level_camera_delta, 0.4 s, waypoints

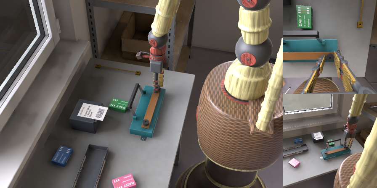R 55 1272 1262, 0 100 0, 22 0 98, 34. Camera 2098, -1 72 69, 100 1 0

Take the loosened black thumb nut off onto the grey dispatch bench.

R501499500500439500487
